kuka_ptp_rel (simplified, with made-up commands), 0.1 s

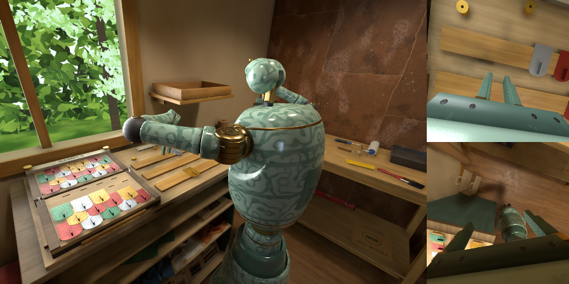R joints 153 91 -116 121 -136 149 -147, 337 -431 240, 0 1 -100, -86 -50 -1, 110. L joints 104 39 -100 103 -130 90 40, 549 176 91, 27 1 -96, 1 -100 0, 24. Torso joints 287. Base. Camera -266 687 567, 62 -68 -40, -72 -69 6

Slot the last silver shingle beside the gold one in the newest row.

L: PTP_REL {A1 -0.35, A2 -4.04, A3 0.22, A4 -2.70, A5 -1.00, A6 0.08, A7 1.30}
